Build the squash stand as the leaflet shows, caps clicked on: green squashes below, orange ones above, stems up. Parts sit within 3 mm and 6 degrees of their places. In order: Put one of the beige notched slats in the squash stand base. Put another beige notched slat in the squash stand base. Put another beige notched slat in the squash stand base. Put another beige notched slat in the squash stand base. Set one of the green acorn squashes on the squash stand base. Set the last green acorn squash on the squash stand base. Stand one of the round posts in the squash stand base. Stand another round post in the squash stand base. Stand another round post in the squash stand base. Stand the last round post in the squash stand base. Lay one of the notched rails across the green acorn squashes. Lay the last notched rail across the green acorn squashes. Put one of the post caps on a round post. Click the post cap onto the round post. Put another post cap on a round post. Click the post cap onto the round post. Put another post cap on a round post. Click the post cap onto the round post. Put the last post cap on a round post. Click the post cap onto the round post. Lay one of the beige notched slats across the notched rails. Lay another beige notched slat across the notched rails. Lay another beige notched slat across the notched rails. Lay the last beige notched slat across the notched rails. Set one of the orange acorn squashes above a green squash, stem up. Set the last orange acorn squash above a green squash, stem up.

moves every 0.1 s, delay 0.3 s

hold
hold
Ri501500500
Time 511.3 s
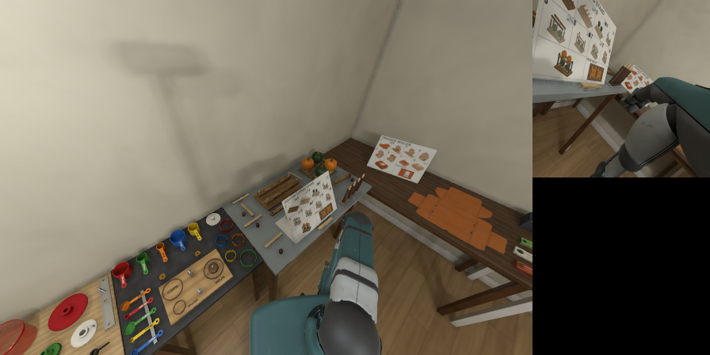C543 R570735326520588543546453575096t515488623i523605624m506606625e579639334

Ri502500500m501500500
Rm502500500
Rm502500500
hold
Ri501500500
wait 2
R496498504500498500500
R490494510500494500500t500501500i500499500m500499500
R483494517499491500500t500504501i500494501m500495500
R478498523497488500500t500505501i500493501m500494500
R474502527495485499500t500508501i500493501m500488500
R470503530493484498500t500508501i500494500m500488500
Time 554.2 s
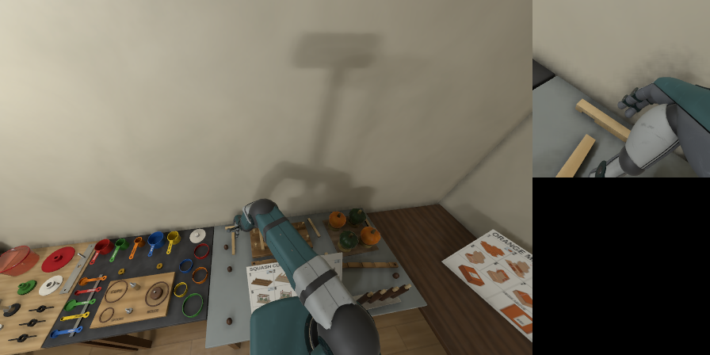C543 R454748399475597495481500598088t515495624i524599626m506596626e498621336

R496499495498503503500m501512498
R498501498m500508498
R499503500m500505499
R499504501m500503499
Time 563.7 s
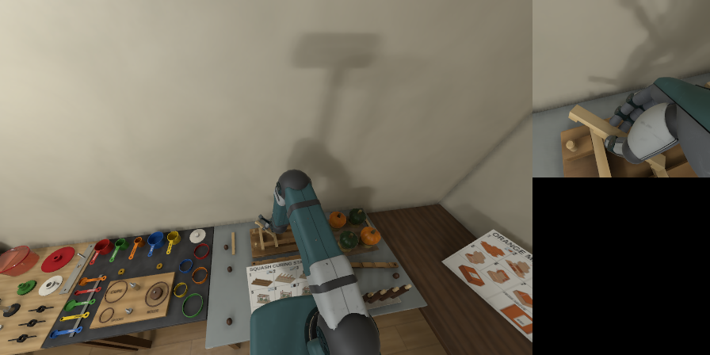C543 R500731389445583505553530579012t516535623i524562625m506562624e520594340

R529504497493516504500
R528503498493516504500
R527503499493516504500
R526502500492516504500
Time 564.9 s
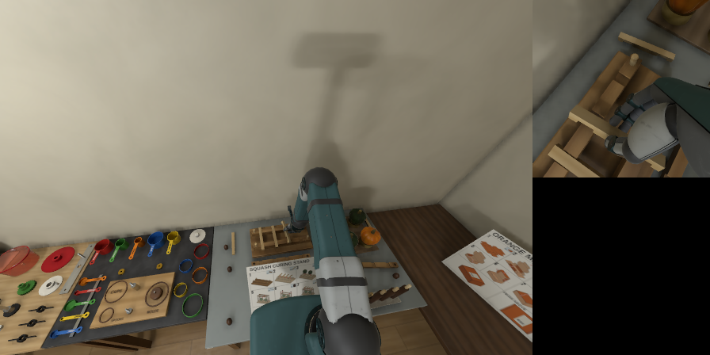C543 R530735387440577520580557520012t516535623i524562625m506562624e539594343

hold
hold
hold
R502504498501501500500
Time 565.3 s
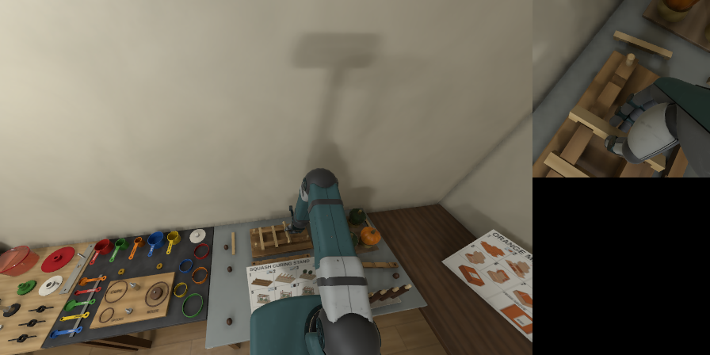C543 R532736387440577521580558516012t516535623i523562625m506562624e540596343

R503508497501502500500
R503506498
R502502500
R501502500
R500503500
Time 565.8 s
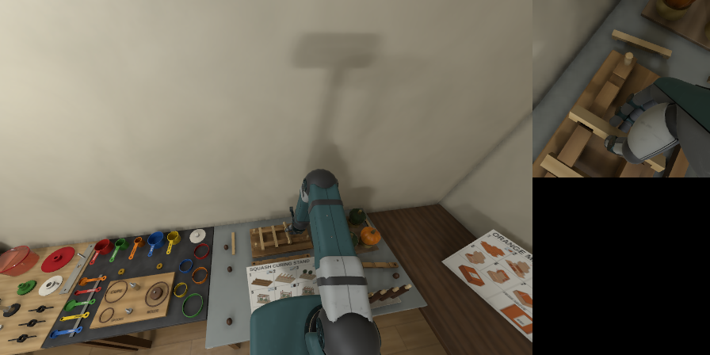C543 R533738387440577523580558515012t516535623i523562625m506562624e541597344

R500503500
R500502499
R500501500
R500500502
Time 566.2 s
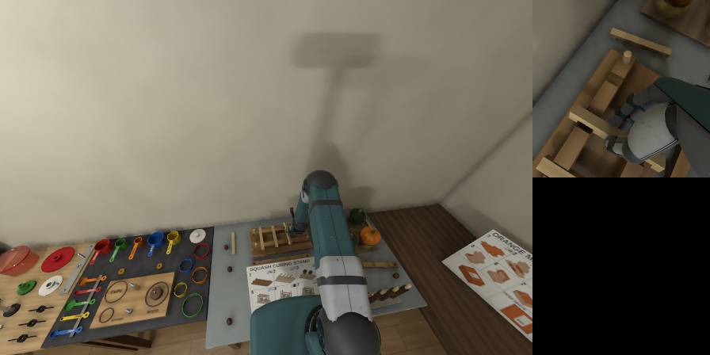C543 R533739387440577523580558515012t516535623i523562625m506562624e541598344

R500501501
hold
R500501499
hold
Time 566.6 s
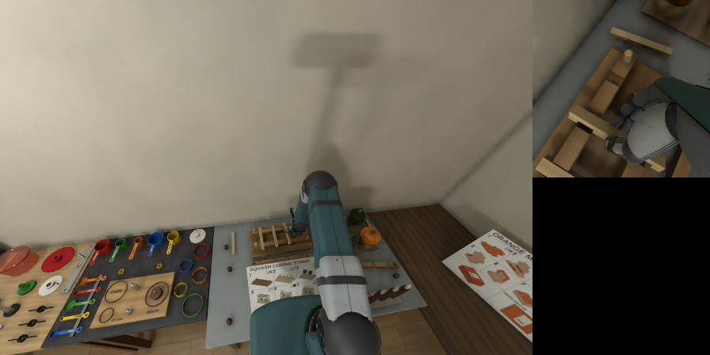C543 R533740387440577523580558515012t516535623i523562625m506562624e541599344

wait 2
R500501500
R500502500t500505499i500497499m500498500
Rt500502500i500499500m500499500
Rt500499500i500501500m500501500
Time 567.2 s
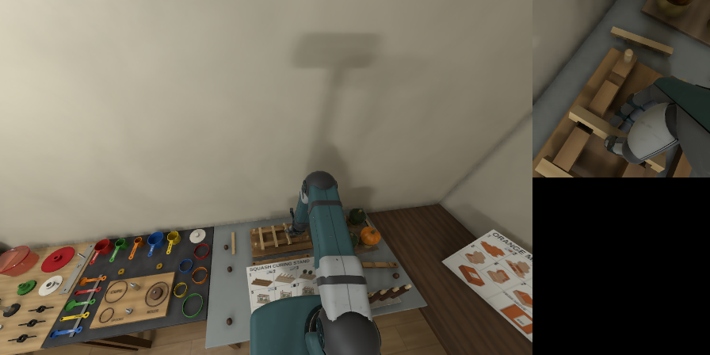C543 R533740387440577523580558515012t516535623i523562625m506562624e541599344

Rt500497500i500504500m500504500
Ri500504500m500504500
hold
Rt500498500m500502500
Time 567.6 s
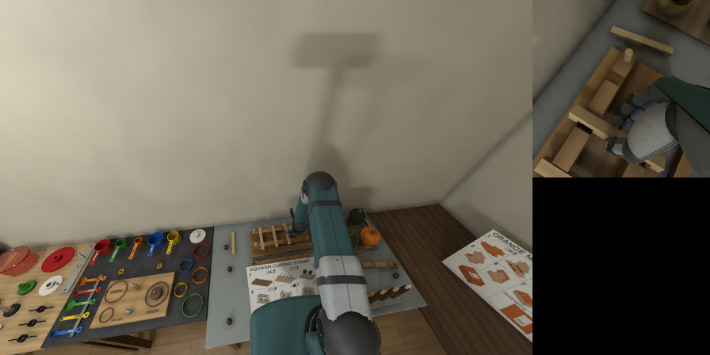C543 R533741387440577523580558515015t516533624i524563625m506562625e541600344

Rt500497500i500501500m500502500
Rt500496500
R500499500t499496501
Ri500501501
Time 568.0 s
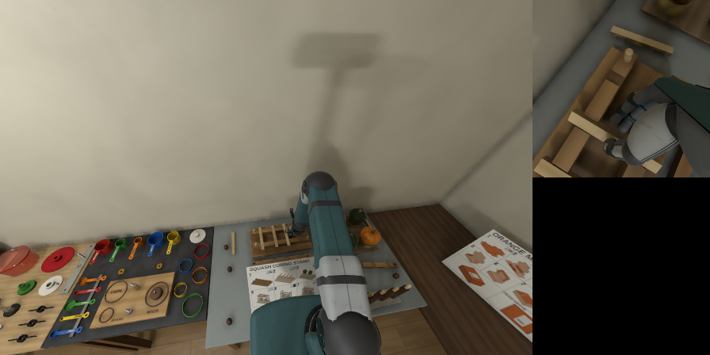C543 R533741387440577523580558515020t516531623i524566625m507566625e541600344

R499499499
R497500499500499500500i500501500
R496501500
R495501500500499500500
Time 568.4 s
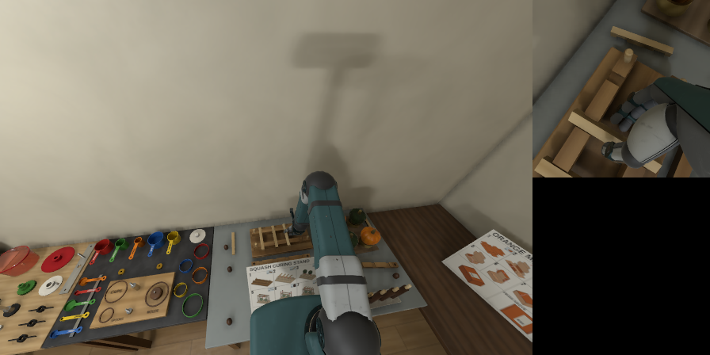C543 R533741387440577523580558515027t515526624i524567625m507567625e541599344

R496501499
R497500499500499500500
R498500499
R499500500
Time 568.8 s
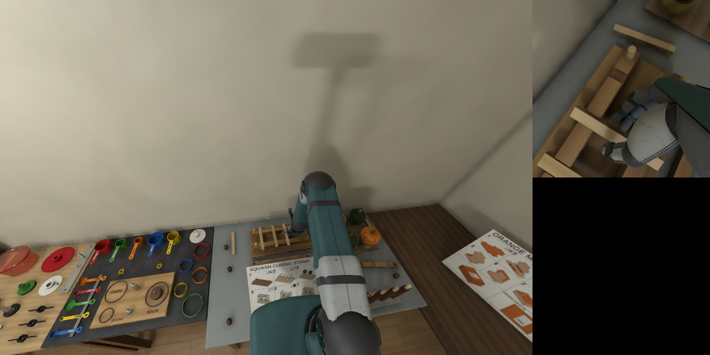C543 R531741387440577522580558516027t515526624i524568625m507567625e540600344

R502500500500501500500
R504499501m500500501
R504499501
hold
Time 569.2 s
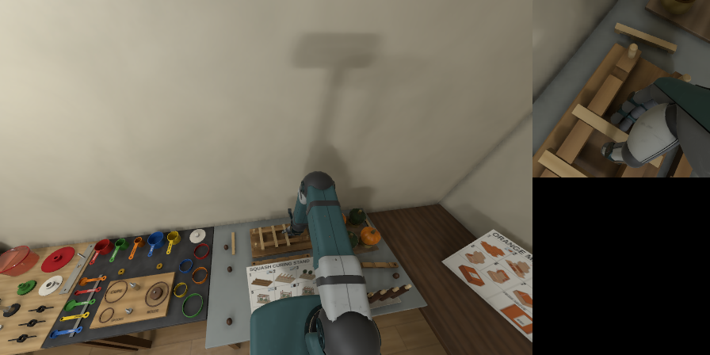C543 R531741386440577522580558517027t515526624i524568625m507568625e539600344

hold
hold
R500495500
R501488500
R501481500
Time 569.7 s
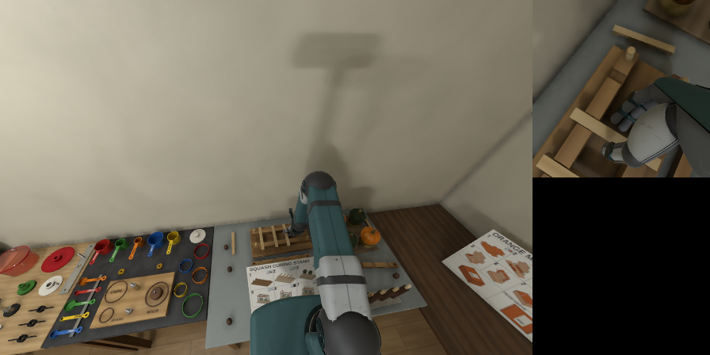C543 R532741387440577522580558516027t515526624i524568625m507568626e540599344

R501475500t500499500i500501500m500501499
R502469501501497499500
R506466503503493497500t500497500i500502500m500503500
R513471506505489495500
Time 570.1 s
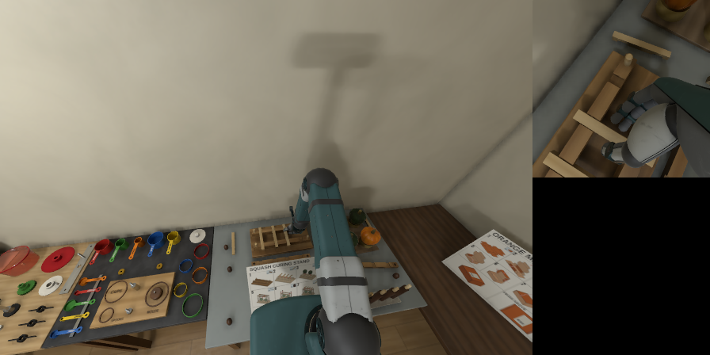C543 R532735386440577522580558516027t515526624i524568625m507568626e540595343

R520479509506486494500t500496500i500503500m500504500
R525490511506485492500
R529498513506485491500t500496500i500504500m500504500
R532505514506485490500
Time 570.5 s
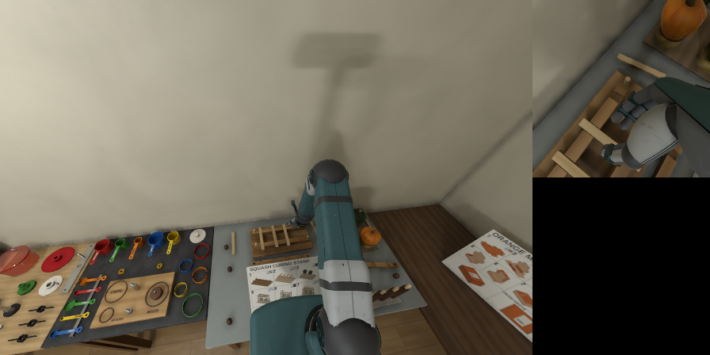C543 R536722388441579519580553529032t515523624i524570625m507570625e543584339

R535511514506486489500t500496500i500505500m500504500
R536516515506486489500
R536518515506487488500
R535520514506487488500
